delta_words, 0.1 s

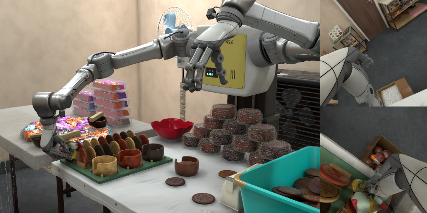R -380 513 1480, 53 71 47, -53 71 -46, 0, tips 17 44 135, 26 55 136, 7 54 136, -11 50 131. L 109 136 907, 0 100 0, 70 0 71, 104, tips 9 10 133, 25 -112 135, 6 -113 135, -11 -113 131. Base. Camera 560, 0 21 98, 100 0 0

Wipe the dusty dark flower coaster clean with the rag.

R right 1 down 2 away 4 tipaway 0t502518494i496488496m499492496 L up 1 away 1 B500500500
